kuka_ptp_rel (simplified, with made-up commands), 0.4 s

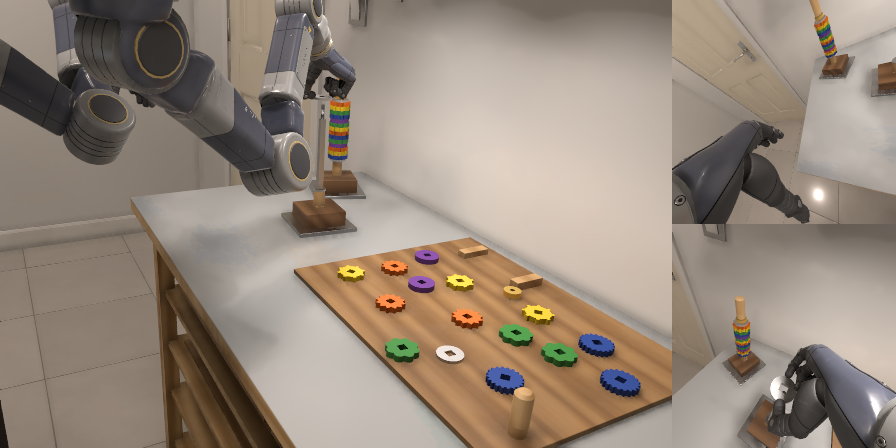R joints 16 55 -22 85 11 -93 52, 645 -199 272, 23 34 -91, 83 -56 1, 21, tips 17 21 107, 17 69 108, 6 44 66, -10 42 59, -21 40 54. L joints -53 62 61 113 -45 -97 -37, 489 163 240, 0 0 -100, -100 0 0, 96, tips 15 12 123, 21 -106 124, 4 -106 125, -13 -107 122, -28 -104 102. Torso joints 560. Base. Camera -504 -727 501, 86 36 -37, 40 -91 5

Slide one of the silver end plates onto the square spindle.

R: PTP_REL {A1 0.74, A2 -2.49, A3 -0.90, A4 1.45, A5 -1.09, A6 1.99, A7 -0.89}
R: GRIP(17.1)
